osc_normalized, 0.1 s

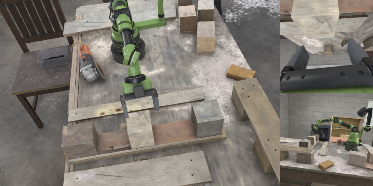R 541 26 188, 54 1 -84, -12 99 -6, 94. Camera 1136 49 921, -68 -2 -74, 11 99 -13

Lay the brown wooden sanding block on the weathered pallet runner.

[-0.080, 0.139, 0.003, -0.133, -0.019, 0.266, -1.00]
